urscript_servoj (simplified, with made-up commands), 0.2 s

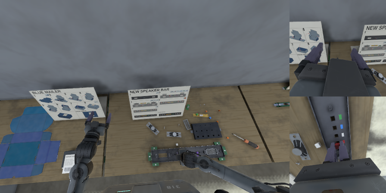R joints -26 55 -49 114 -15 -55 -11, 85 -257 40, 0 0 -100, -100 0 0, 15. L joints -45 12 0 138 0 -30 0, 371 252 312, 89 -6 -46, -15 -98 -15, 94. Torso joints 637. Base. Head -4 68. Camera 217 -4 945, 38 -3 -93, -7 -100 0
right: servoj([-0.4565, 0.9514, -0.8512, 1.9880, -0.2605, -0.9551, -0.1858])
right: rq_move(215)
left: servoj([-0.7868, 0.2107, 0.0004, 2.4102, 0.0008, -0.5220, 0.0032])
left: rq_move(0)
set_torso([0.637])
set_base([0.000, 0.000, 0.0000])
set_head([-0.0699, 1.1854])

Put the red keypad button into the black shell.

right: servoj([-0.4491, 0.9389, -0.8598, 1.9629, -0.2476, -0.9436, -0.2014])
right: rq_move(227)
set_base([0.000, 0.000, 0.0001])
